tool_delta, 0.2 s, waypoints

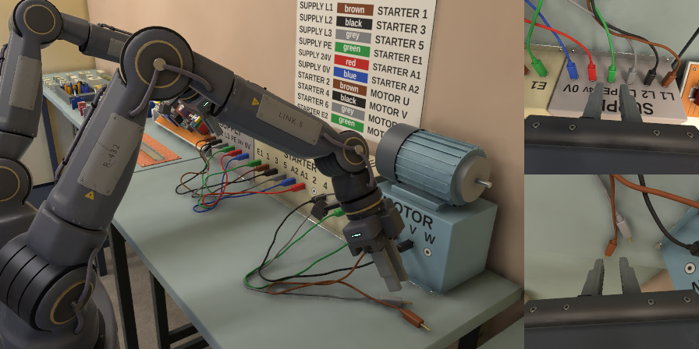R 217 456 641, 42 87 -27, 55 0 84, 21. L -130 392 1247, 42 86 28, -56 1 83, 21. Base. Camera 526, 0 39 92, 100 0 0

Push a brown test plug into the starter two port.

R500499508504500506500 L500500500 B500500500
